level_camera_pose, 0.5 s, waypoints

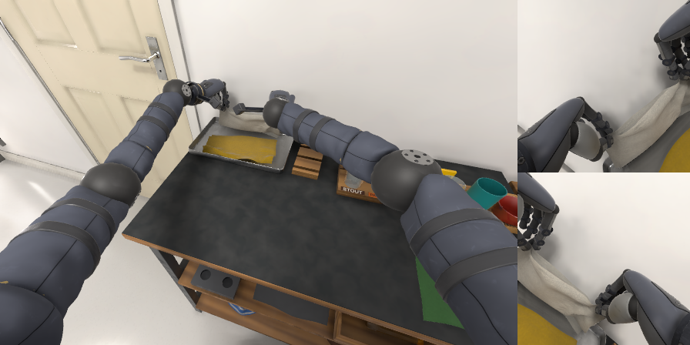R 57 418 676, 7 87 48, 12 -49 87, 0, tips 15 39 125, 22 51 126, 4 52 126, -13 47 122, -28 49 110. L -118 414 736, 22 88 43, -41 48 -77, 0, tips 16 -32 123, 22 -46 124, 8 -46 125, -13 -47 122, -28 -49 110. Base. Head 7 46. Camera 521, 0 72 70, 100 0 0
R514604419507587548512451587000t500500500i500500500m500500500r500500500l500500500 L470603434522588543459548423000t500500500i500500500m500500500r500500500l500500500 B500500500 E500500

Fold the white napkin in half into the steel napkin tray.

R512611411506591541513459590000t503533485i498482492m501491495 L468610427519591537457542420000t503473489i496515492m498507495
